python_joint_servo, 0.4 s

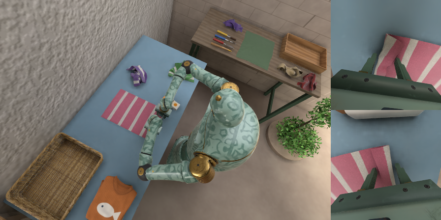R joints 91 24 -109 112 95 -87 28, 409 -73 17, 6 0 -100, -100 1 -6, 51. L joints 62 26 -75 111 94 -120 29, 416 77 18, 7 -1 -100, 100 0 7, 51. Torso joints 275. Base. Camera 295 417 1148, 8 -43 -90, -90 -42 12
right.servo_j([1.590, 0.424, -1.894, 1.950, 1.659, -1.519, 0.491])
right.gripper.move(0.051)
left.servo_j([1.090, 0.458, -1.316, 1.944, 1.649, -2.092, 0.504])
left.gripper.move(0.051)
torso.move(0.275)
base.move(0.000, 0.000, 0.000)

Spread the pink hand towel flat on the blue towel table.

right.servo_j([1.581, 0.424, -1.897, 1.944, 1.648, -1.513, 0.487])
left.servo_j([1.081, 0.455, -1.316, 1.935, 1.632, -2.083, 0.492])
